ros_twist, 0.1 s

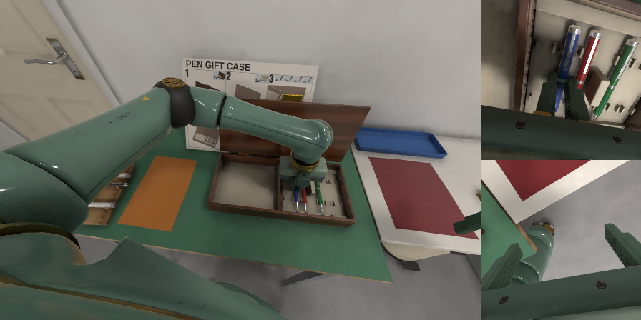R 429 -387 153, 0 0 -100, 0 -100 0, 110. L 472 -22 30, 3 -9 -100, 27 -96 9, 12. Base. Head 23 52. Camera 159 29 508, 57 24 -79, 39 -92 0

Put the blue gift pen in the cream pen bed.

right_twist: {linear: {x: 0.000, y: 0.000, z: 0.000}, angular: {x: 0.00, y: 0.00, z: 0.00}}
right_gripper: {position: 0.110}
left_twist: {linear: {x: 0.000, y: 0.005, z: -0.001}, angular: {x: 0.00, y: 0.00, z: 0.00}}
left_gripper: {position: 0.008}
cmd_vel: {linear: {x: 0.000, y: 0.000}, angular: {z: 0.00}}
head: {pan: 0.00, tilt: 0.00}
